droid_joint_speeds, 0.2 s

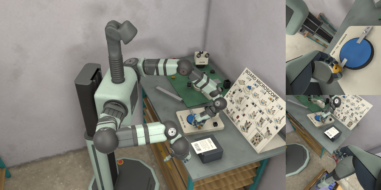R joints 162 57 27 107 63 -49 -74, 378 -308 253, -48 5 -88, 71 60 -35, 81, tips 13 -10 103, 18 89 104, 3 90 105, -11 90 102. L joints 105 -3 2 60 -46 -78 -120, 478 118 42, -1 1 -100, 97 24 0, 21, tips 12 -22 104, 20 -56 106, 5 -56 105, -9 -37 47. Torso joints 705. Base. Camera 432 -1028 1209, -19 75 -64, 98 21 -4

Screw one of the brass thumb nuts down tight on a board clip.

[0.01, 0.01, -0.01, 0.00, 0.01, 0.00, -0.01, 0.00, 0.000, 0.000, 0.000, 0.000, 0.000, 0.000, 0.000, 0.000, 0.000, 0.000, 0.000, 0.000, 0.37, 0.49, 0.15, 0.89, 0.44, 1.20, 0.98, 0.69, 0.003, 0.017, 0.001, 0.001, -0.020, -0.001, -0.001, -0.017, 0.001, 0.000, 0.000, 0.000, 0.000, 0.000, 0.000, 0.00]
